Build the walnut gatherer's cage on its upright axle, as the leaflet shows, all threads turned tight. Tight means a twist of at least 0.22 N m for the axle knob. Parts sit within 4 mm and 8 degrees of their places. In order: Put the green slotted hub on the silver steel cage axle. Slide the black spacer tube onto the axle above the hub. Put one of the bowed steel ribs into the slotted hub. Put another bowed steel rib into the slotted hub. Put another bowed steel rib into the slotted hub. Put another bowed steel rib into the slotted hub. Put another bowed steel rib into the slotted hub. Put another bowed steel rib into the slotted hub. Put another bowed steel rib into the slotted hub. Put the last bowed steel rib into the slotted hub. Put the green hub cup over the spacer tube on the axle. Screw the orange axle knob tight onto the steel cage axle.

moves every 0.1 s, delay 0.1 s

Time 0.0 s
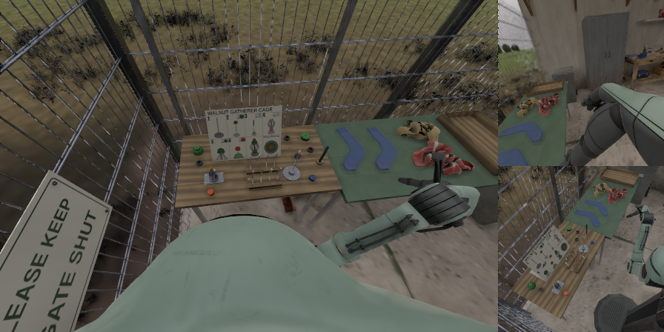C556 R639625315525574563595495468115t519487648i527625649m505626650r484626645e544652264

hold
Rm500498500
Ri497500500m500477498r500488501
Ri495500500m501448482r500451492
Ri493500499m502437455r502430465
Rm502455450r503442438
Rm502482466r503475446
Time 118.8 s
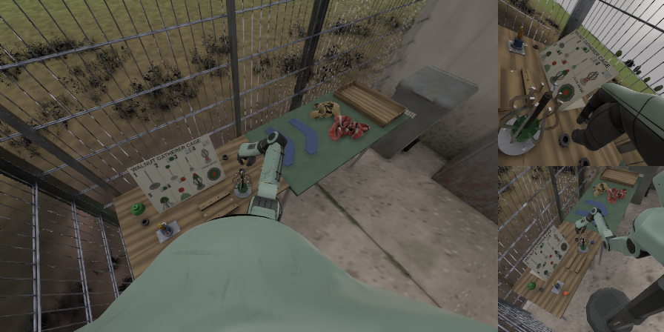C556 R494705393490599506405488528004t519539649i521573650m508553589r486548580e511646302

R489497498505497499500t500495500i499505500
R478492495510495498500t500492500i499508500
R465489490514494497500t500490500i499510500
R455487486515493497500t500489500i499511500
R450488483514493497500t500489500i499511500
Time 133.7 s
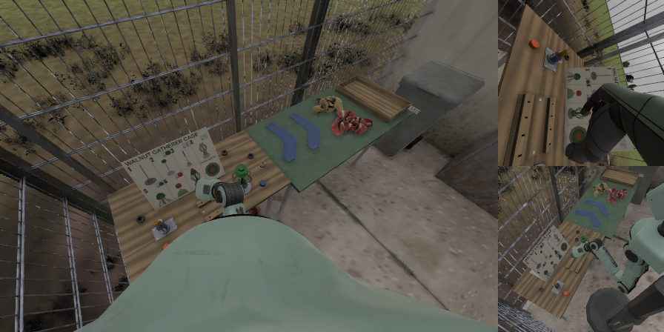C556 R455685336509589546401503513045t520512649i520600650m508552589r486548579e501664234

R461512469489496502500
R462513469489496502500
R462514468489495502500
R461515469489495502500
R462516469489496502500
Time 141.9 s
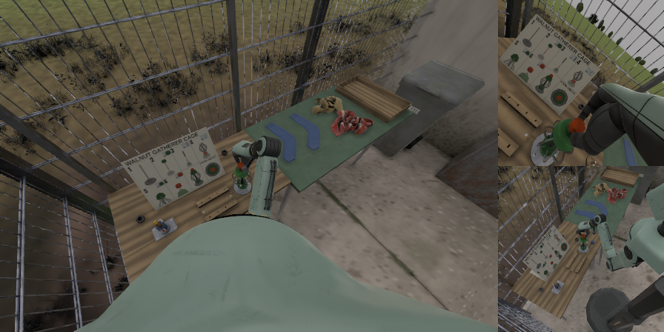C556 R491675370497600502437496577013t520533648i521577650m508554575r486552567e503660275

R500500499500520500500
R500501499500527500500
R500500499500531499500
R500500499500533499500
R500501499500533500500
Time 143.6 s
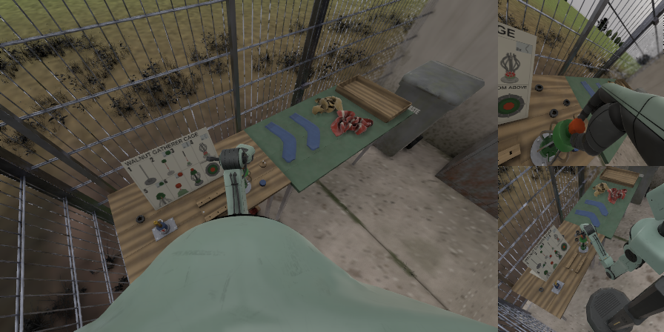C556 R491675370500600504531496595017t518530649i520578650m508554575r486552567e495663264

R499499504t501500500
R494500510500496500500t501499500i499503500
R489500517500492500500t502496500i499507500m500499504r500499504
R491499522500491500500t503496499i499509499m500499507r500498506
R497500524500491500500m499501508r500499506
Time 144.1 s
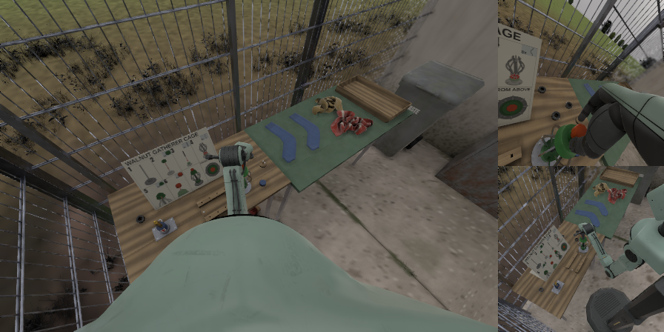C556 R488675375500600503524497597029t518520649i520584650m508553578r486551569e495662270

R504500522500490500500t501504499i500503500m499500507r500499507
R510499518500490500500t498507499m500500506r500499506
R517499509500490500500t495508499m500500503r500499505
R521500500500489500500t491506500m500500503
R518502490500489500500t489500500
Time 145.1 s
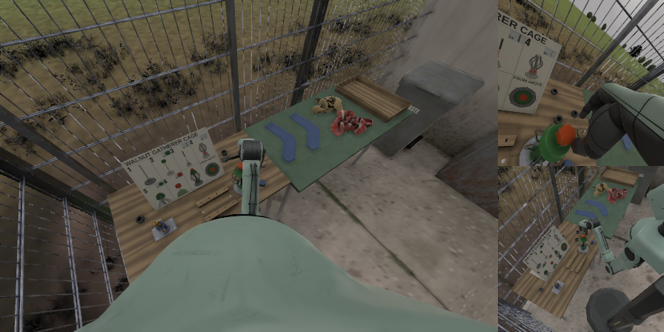C556 R493675375500600502487498599030t513522649i520589650m508552589r486549579e499662270

R482501497499491500500t505498500
R481500503499491500500t505501500
R484500510500490500500t505503500
R488500515500490500500t505507500
R494499519500491500500t502510500
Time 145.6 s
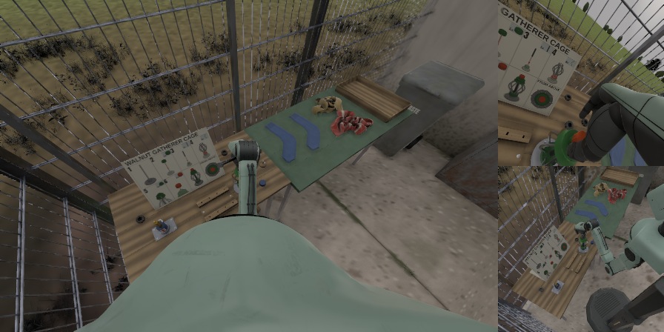C556 R483675376500600501468499595039t521512649i520589650m508552589r486549579e498661274

R501500520500491500500t498513499
R511500516500490500500t494513499
R519500509500490500500t491508499
R522501499500490500500t489500500
R519502490500490500500t491493500
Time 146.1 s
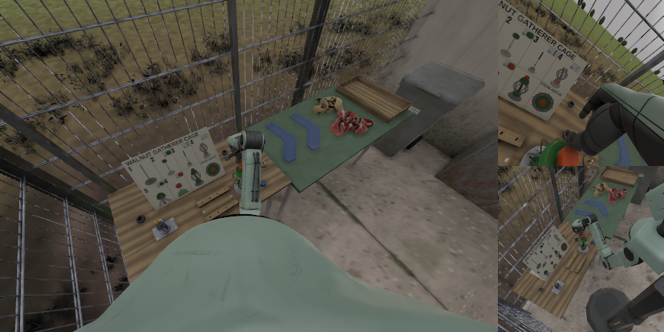C556 R486675382501600501452499588018t523534647i520589650m508552589r486549579e501658281

R512502483499490500500t494489501
R503501479499490500500t499488501
R496501481500490500500t502490501
R490501484500491500500t504494501
R485500489499495500500t506497501
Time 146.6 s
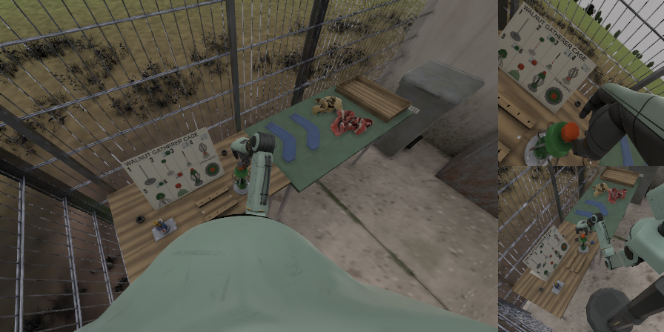C556 R489676373500600501436500577032t513520648i520589650m508552589r486549579e502660278

R483499495t506501501
R483500503t505503500
R485500510t504506500
R489500516t502509499
R495500520t499511499
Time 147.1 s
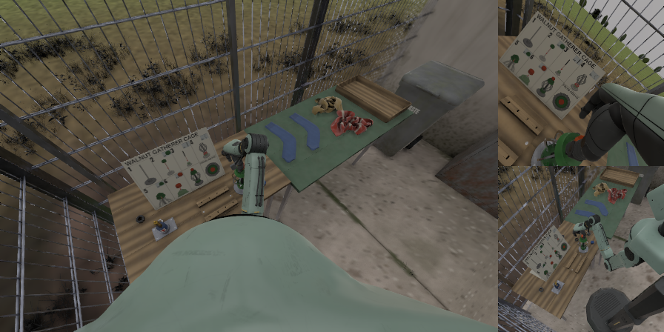C556 R480676374501600500434501575037t523514649i520589650m508552589r486549579e500659280

R505500521t495511499
R514500519t491508499
R521501511t489501500
R524501501t489495501
R521502491t493490501
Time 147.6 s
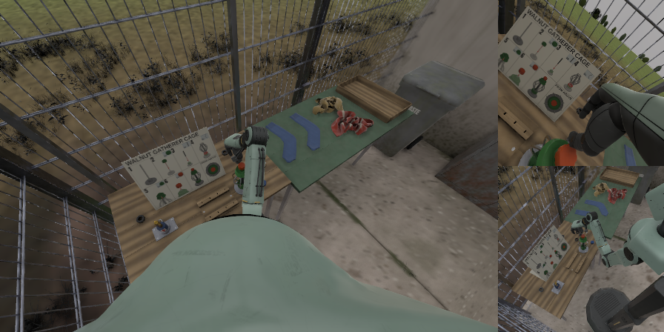C556 R485675381501600500434500575017t520534647i520589650m508552589r486549579e502657285

R515502485t497488501
R506501483t501489501
R499500483t503492501
R498500490t505495501
R500500497t505499501
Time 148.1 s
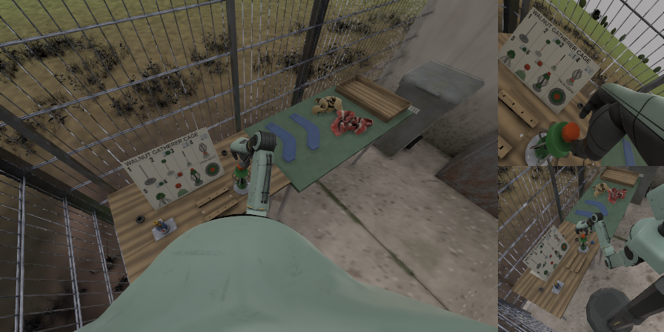C556 R489676374500600500434500575032t515519649i520589650m508552589r486549579e502659279

Rt504501500
Rt503502500
R499500500t503503500
R493500496t502503500
R487500493t502504500
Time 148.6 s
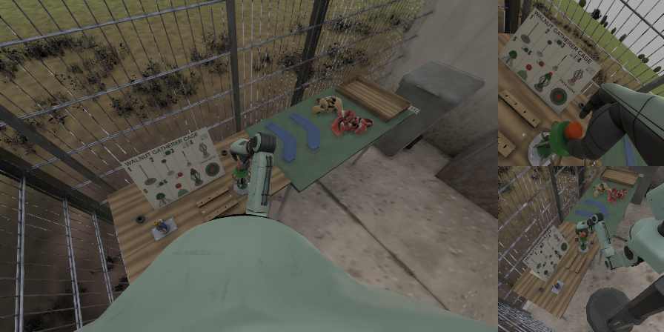C556 R489676373501600500434500575033t519518649i520589650m508552589r486549579e502659278

R484500496500500501500t502505500
R483499502t502506500
R484499510t501508499
R488500516t500509499
R495500520t497510499
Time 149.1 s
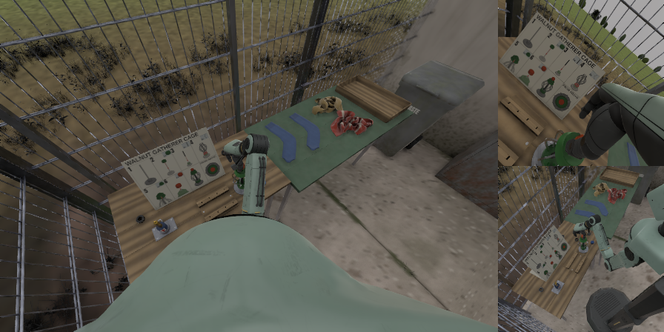C556 R481676374500600500434500575033t525518649i520589650m508552589r486549579e500659280

R503499521t494509499
R513500518t491505499
R520501510t490499499
R522501500t491494500
R520501492t494490501
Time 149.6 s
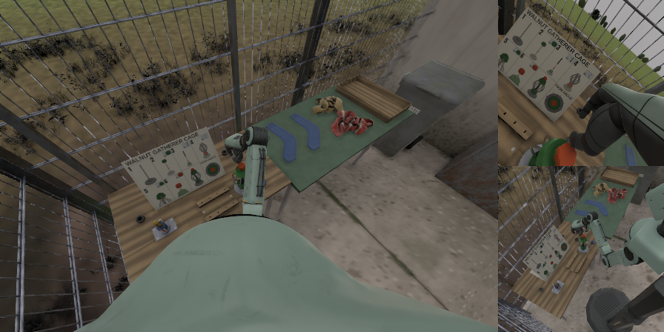C556 R485676381500600500434500575018t519534647i520589650m508552589r486549579e502657284

R513501486t498488502
R506500483t501490501
R499500483t503493501
R493501484t505496501
R488500489t506499501
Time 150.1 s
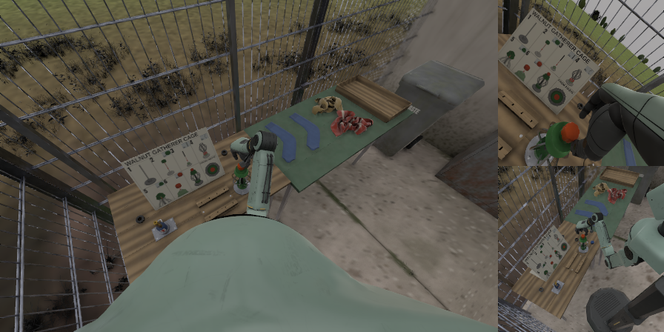C556 R488676373499600500434499575033t514519648i520589650m508552589r486549579e502659278

R484500495t505502500
R483500503t504504500
R485500509t502506500
R488500515t501508500
R494500519t498510499
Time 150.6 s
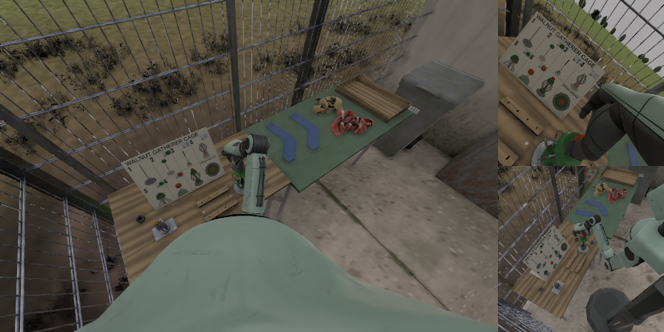C556 R481676373500600500434500575036t523515649i520589650m508552589r486549579e500659280

R503500521t495511499
R512500520t492508499
R520500511t490502499
R523501501t490496500
R521502492t492491501
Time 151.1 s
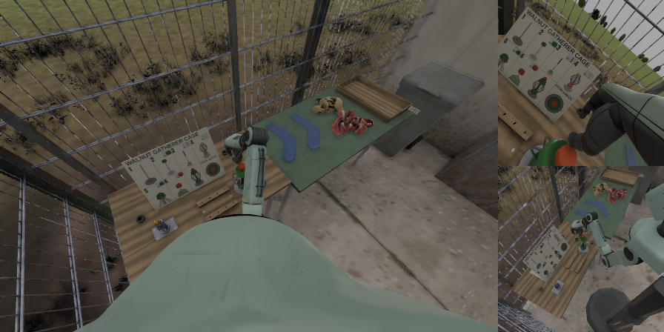C556 R484676381500600500434500575017t520534647i520589650m508552589r486549579e502657284

R515502486t496488501
R507501483t500488501
R501500482t503491501
R494500484t505495501
R488500489t506498501
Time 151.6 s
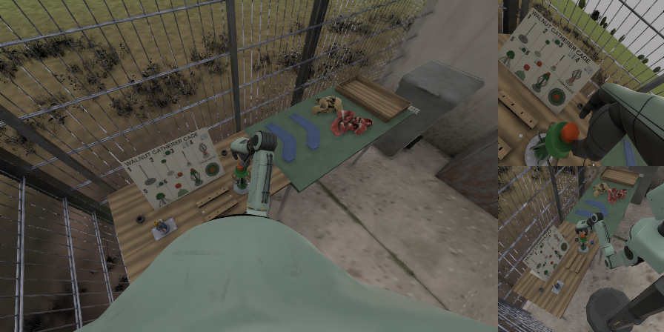C556 R489676373499600500434499575032t514519648i520589650m508552589r486549579e502659278

R484500495t505501500
R483500501
R485500508t503505500
R488500514t502508500
R494500519t500510500
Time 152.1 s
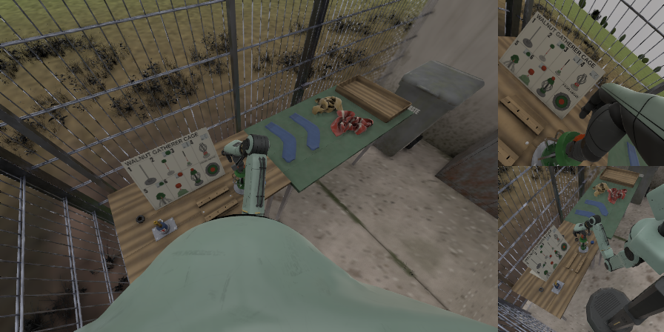C556 R481676373500600500434500575037t523514649i520589650m508552589r486549579e500659279

R501500522t496511499
R511500519t492510499
R519500513t489504499
R523501503t489497500
R522502494t491492501
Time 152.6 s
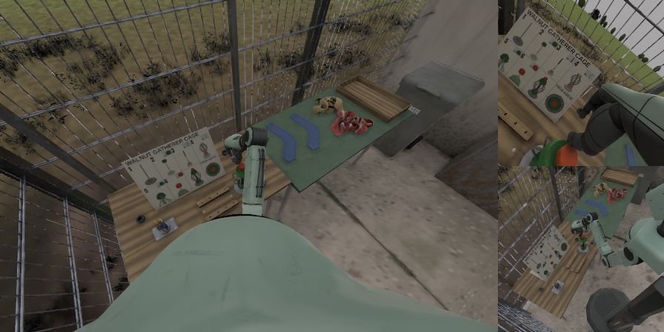C556 R484676381500600500434500575018t521533647i520589650m508552589r486549579e502657284

R516502486t495489501
R509501482t499489501
R502500480t502491501
R499500480t504494501
R501500486t505497501
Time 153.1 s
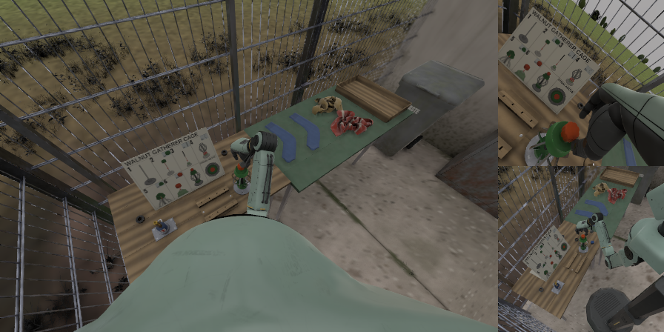C556 R489676373499600500434499575031t515520648i520589650m508552589r486549579e503660277

R505500493t504503500
R504500497t503505500
hold
hold
Rt500501500
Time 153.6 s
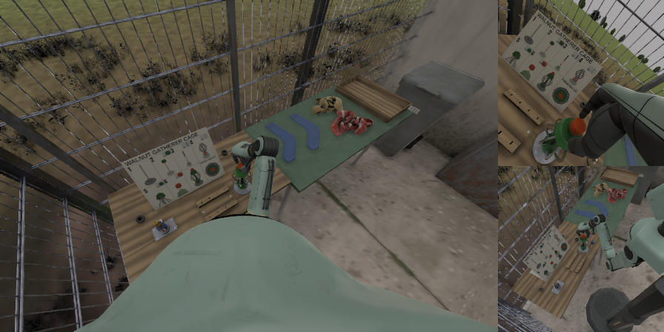C556 R490676370500600500434499575028t519523649i520589650m508552589r486549579e503660276

Rt500502500i500498500
Rt500505500i500495500
R501501500500499499500t500505500
Rt500505500i500495500
Rt500505500i501495500
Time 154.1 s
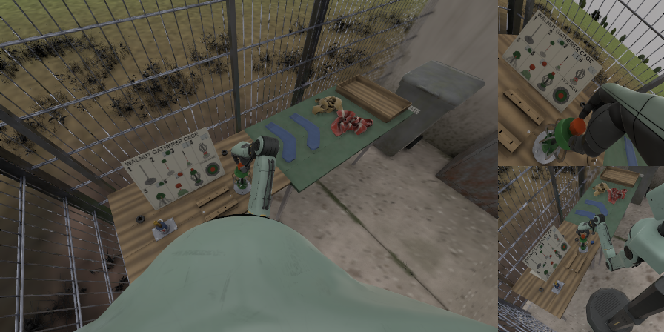C556 R491676370500600500433500575021t520528649i520584650m508552589r486549579e503660276

Rt500505500i501495500
Rt500505500i501495500
Rt500505500i499500500
Rt500507498i500493498
Rt502520494i503479494m500500497r500500497
Rt503532488i506467488m500500496
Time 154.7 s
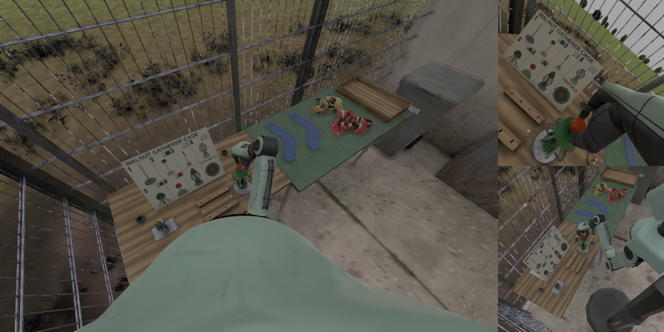C556 R491677370500600500433500575013t520534649i520580650m508552589r486549579e503660276

Rt503534487i506465486m500500496r500500496
Rt503535486i505465485m500500496r500500497
Rt505535486i502465485m500500496r500500497
Rt507535486m500500496r500500497
Rm500500496r500501497
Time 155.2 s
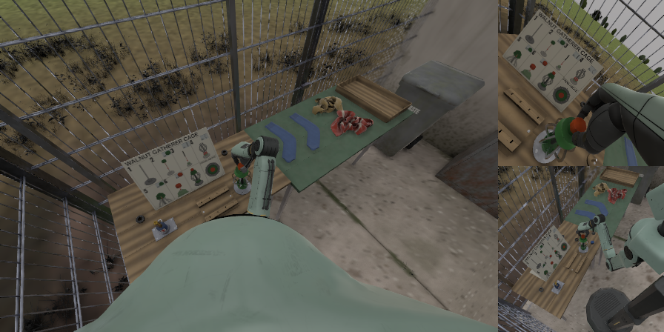C556 R491677370500600500433500575011t517535648i524578650m508553582r487549573e503660276

hold
R499499500499502500500t508535486m500500497r500501497
R499499500499506500500
R499498500500510500500t509535486m500501497r500501497
R499498499500513500500
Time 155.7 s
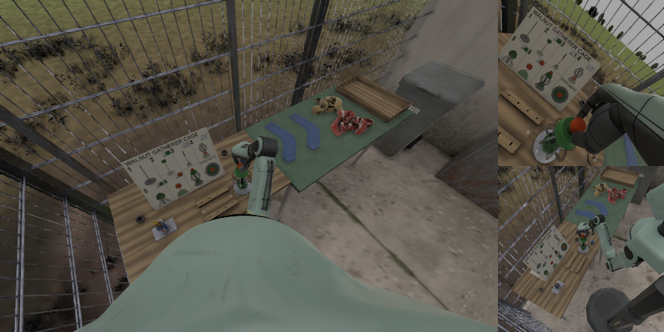C556 R491677370500600500440500580011t517535648i525578650m508553577r486550569e502661274

R499498500500515499500
R499498500500516499500
R499498500500516500500t510535486r500501499
R499498500500516500500
R499498500500516500500
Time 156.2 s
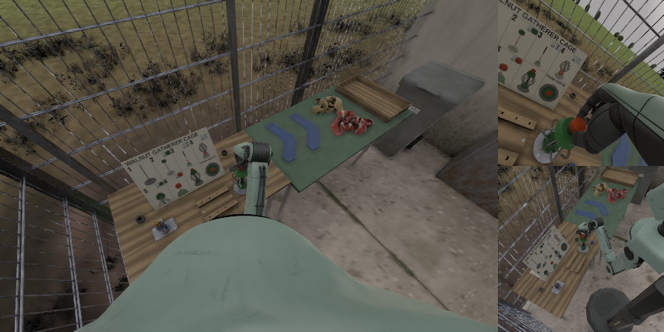C556 R491677370499600500466500594012t518535648i525578650m508554576r486552567e500662269

R499498500500516499500t511535486
R499498500500517499500
R499498500500517500500
R498498500500516500500
R498498500500516500500t511536485
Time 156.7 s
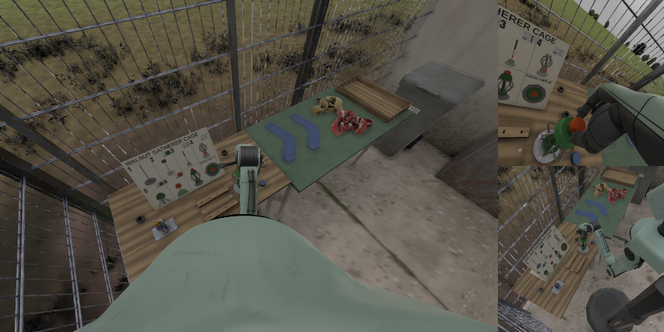C556 R491677369499600500496500600012t519535648i525578650m508554576r486552567e497663266

R498498500500516500500
R499498501500516499500
R498498501500516499500t512536485
R498498501500517500500
R499498501499517500500
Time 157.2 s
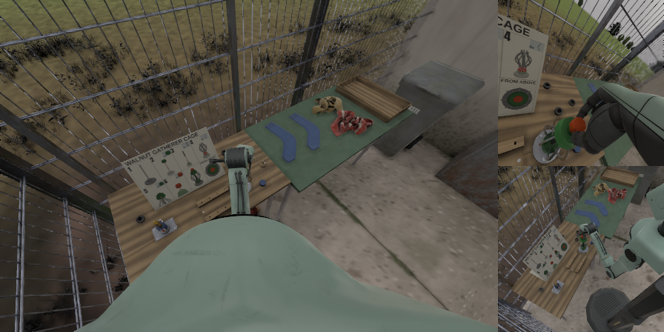C556 R491677369500600500526500596012t518535648i525578650m508554576r486552567e495663265

R499498501499516500500t514536485
R498498501500514500500
R499498501500510500500
R499498501500507500500
R499498502500506500500
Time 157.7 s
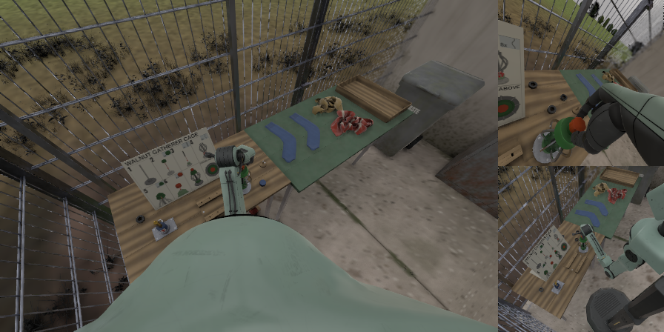C556 R491677369499600500546500589012t518535648i525578650m508554576r486552567e494663267

R499498502499506500500t515536485
R499498502499507500500
R499498502500507500500
R499498502500506500500t516537485
R499498502500506500500
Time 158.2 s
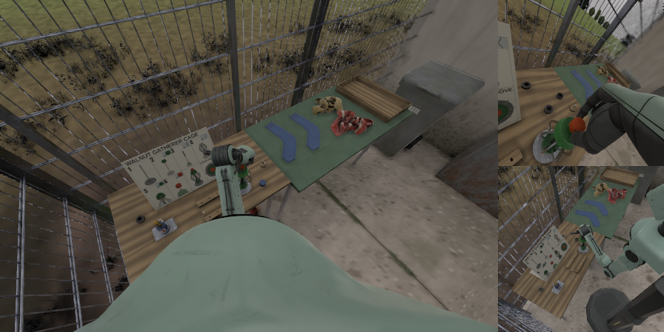C556 R491677369500600500555500584012t519535648i525578650m508554576r486552567e493662268

R499498502500506500500
R499498502499507500500
R499498502499507500500t517537484
R499498502500505500500
hold
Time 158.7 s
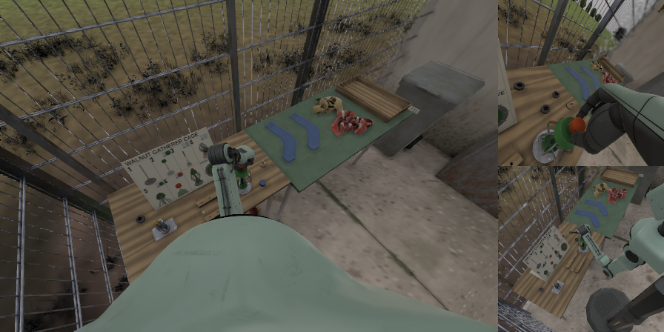C556 R491677369500600500562500578012t519535649i526578650m508554576r486552567e492662270

hold
Rt513529490i500471489
R499497502t505510498i499491498
Rt499500500i501500500
Rt500500499i501501500
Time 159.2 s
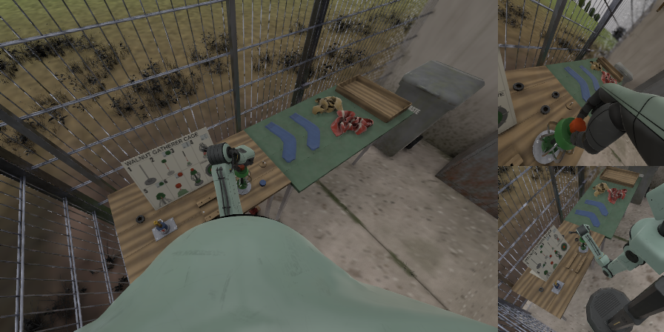C556 R491676369500600500563500578014t519532649i525578650m508554576r486552567e492662270

Ri501501500
R500499500500499501500t501501500
R500499500500490501500t501499500i501503500
R500499500499479500500t501494500i499507500m500499504r500498504
R501500500500471500500t501492499i496509499m500498508r500497507
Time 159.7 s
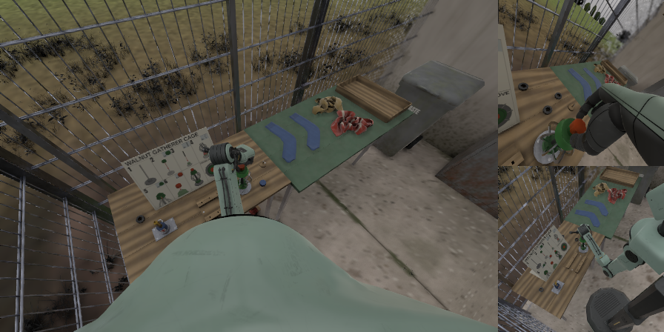C556 R490676370500600499550501587020t519529649i526583650m508553577r486551568e493662269

R501500501500465500500t500495500i495505500m500498509r500498509
R500500501500463500500t500499500i496500500m500500508r500499507
R500500500500463501500m500501505r500500505
R500500500500463501500m500501503
R500500501500462501500t500501500m500500502r500500502
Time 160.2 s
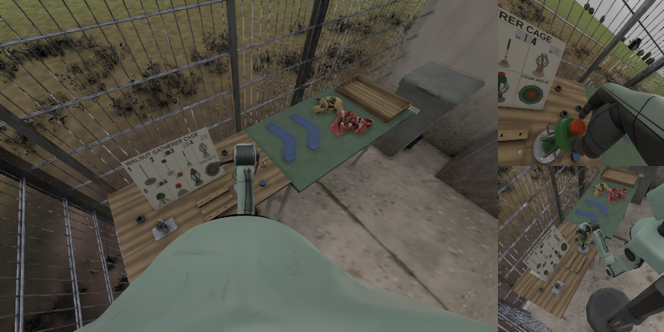C556 R490676370500600499482501598026t520525649i520587650m508552588r486549578e498662268

R500500501500461501500
R501500501500467501500i499500500m500500501
R501500500500476500500
R500500500500487500500
hold
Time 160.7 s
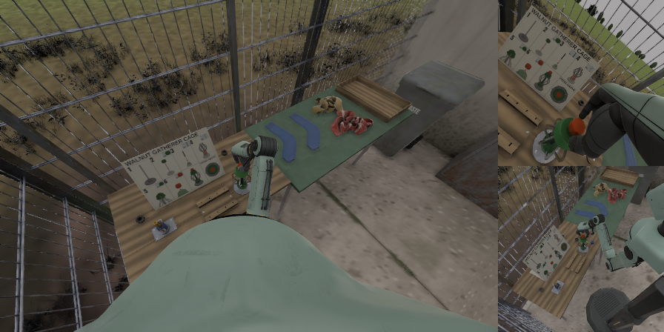C556 R490676370501600500435500576025t520525649i519587650m508552589r486549580e502660276

R499500499499499500500
hold
hold
R500501500500500501500i500498500
Rt500504500i501495500
